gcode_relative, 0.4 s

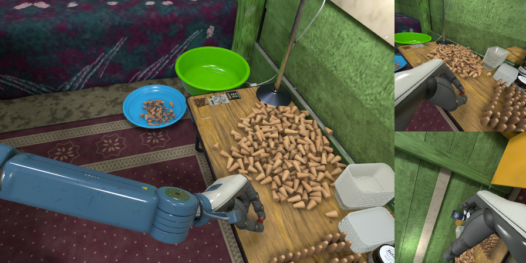R 753 -189 637, 59 80 12, 78 -52 -36, 136, tips 21 -15 175, 30 148 177, 6 149 178, -18 150 173, -40 147 146. L 806 162 347, 58 -37 -73, -53 -85 1, 1, tips 21 -48 176, 23 -79 178, 9 -63 92, -14 -60 82, -31 -58 74. Camera 556 -61 985, 21 64 -74, 96 -27 4

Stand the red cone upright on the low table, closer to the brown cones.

T1 G91 G1 X0.0 Y-0.2 Z0.0
T2 G91 G1 X0.9 Y-1.5 Z-11.5 A0.1 B0.1 C-0.5 S0.0
